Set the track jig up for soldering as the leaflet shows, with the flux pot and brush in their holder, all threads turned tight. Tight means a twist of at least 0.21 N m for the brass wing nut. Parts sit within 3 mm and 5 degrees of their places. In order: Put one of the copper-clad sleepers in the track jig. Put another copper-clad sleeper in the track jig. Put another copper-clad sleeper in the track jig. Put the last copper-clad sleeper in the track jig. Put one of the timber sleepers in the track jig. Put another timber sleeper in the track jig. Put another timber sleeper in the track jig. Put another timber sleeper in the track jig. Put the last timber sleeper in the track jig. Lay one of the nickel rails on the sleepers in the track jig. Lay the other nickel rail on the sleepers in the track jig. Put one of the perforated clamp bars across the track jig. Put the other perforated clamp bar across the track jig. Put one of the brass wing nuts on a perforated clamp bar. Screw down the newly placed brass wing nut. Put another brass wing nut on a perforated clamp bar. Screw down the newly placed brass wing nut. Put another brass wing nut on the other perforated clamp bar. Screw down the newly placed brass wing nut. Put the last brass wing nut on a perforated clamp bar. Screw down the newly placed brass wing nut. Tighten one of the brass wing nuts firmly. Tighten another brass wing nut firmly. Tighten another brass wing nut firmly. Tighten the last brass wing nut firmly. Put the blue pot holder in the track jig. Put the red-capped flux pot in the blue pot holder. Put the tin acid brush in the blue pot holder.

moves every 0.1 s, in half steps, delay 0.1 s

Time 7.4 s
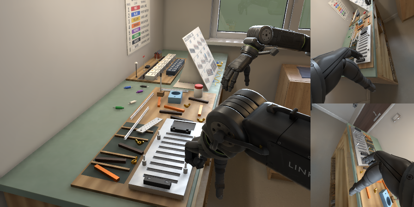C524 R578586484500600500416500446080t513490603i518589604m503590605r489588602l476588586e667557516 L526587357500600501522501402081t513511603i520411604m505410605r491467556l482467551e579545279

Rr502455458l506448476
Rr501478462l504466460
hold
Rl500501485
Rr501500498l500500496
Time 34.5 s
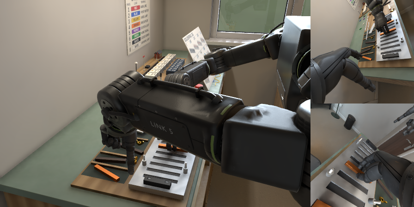C524 R515618433501600500470500405010t513528604i520551605m505551605r491536547l482535542e565571514 L484585372500600500530500405081t513511603i520411604m505410605r491467556l482467550e543534299

Rm500501500
hold
hold
R503482501 L497506512500508500500t500495501i500508501m500506500
R503460507 L490514526500520500500t500489501i500514501m500511500
R505438526500506500500m500501500r500500501l500500501 L479528546500536500500t500488501i500513500m500512500
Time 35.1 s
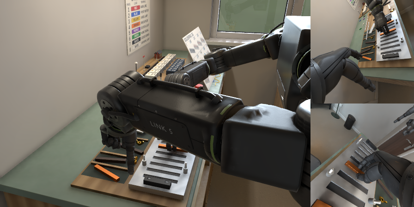C524 R515618433501600500470500405012t513528604i520552605m505552605r491536547l482535542e565571515 L484585372500600500529500404081t513509604i520413605m505412605r491467556l482467550e542534299

R508424549500512500500t500498500r500499504l500499503 L469540564500550500500t500488500i500511500m500512500
R514424577500518500500r500499503l501498503 L461550580500564500500t500488500i500512500m500512500
R518430597500524500500i500501500r500499505l501499504 L455556592500572500500t500488500i500512500m500512500e389502616
R519438609500526500500r500500503l500500503 L453560597501576502500t500488500i500512500m500512500e391518632
R520444616500528500500t500499500r500501503l500500503 L453562599501576502500t500489500i500505500m500512500e400536646
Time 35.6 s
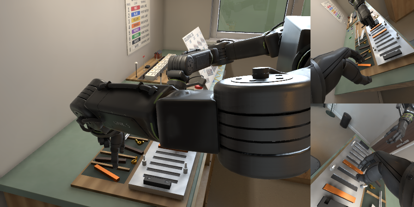C524 R516604443501600500462500408014t513526604i520553605m505553605r491535551l482533546e570564523 L477593384501600499493499400044t513490605i520435605m505432605r491467556l482467550e525531313

R520448618500530500500r500500502 L454568596501576502500t500490500i500505500m500505500e413552657
R520448618500530500500 L456574591501572502500t500497500i500504500m500505500e432564665
R520448618500530500500l500500501 L468576573503556501500t500499500i500501500m500501500e451564648
R520448618501530497500r500499501 L479572553501540502500t500493498i500504499m500506498r500499499l500500499
R520448618502530499500 L490556528501522502500t500498500i500501500m500501500r500499500l500500499
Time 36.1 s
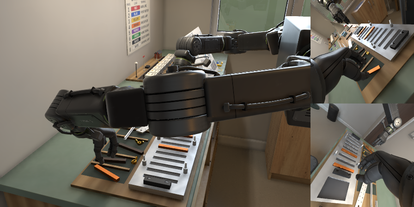C524 R520593467500600499443499418015t513525604i520553605m505553605r492535554l482533549e588556536 L467608403501600500445500417024t513479605i520443605m505443605r491467556l482467550e508541344

R521448615502530499500 L498538510t500495499i500503499m500503499
R520450616502530499500 L500520500t500502501i500499501m500499501l500500501
R519458614500528500500 Li500499500
R518478601500526500500
R514498583500520500500
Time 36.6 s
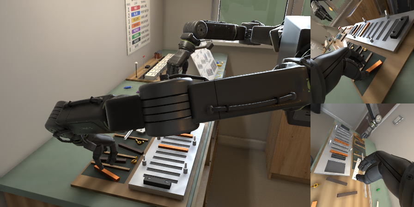C524 R523583490500600500428500430015t513525604i520553605m505553605r492534555l482533550e606548541 L465616407501600500437501423018t513476604i520445605m505445605r491466555l482467550e506547354

R510514554502514499500
R506518528
R504516509
hold
R502502499
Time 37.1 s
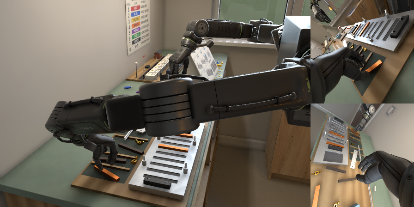C524 R525584504501600500421500439015t513525604i520553605m505553605r492534555l482533550e613546542 L465616407500600500437500422020t513477605i520444605m505445605r491466556l482467550e506547354

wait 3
R501498497
R500498496
hold
R500498496
hold
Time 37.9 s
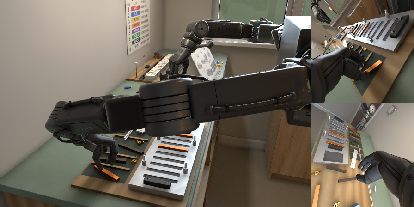C524 R525585503501600500421500439015t513525604i520553605m505553605r492534555l482533550e613546542 L465616407500600500437500422020t513477605i520444605m505445605r491466556l482467550e506547354

hold
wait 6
L503506497
L503514497
L503524497
L501530497501498502500
